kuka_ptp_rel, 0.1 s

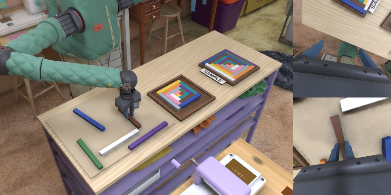R joints 120 61 -123 108 101 -80 53, 728 -403 30, 0 0 -100, -19 -98 0, 19. L joints 116 59 -86 114 113 -108 59, 629 302 291, 0 0 -100, 0 -100 0, 110. Torso joints 467. Camera 1384 -1063 983, -47 57 -67, 77 64 0

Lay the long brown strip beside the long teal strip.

R: PTP_REL {A1 0.38, A2 0.06, A3 0.40, A4 -0.06, A5 0.36, A6 -0.69, A7 -0.07}
R: GRIP(17.2)
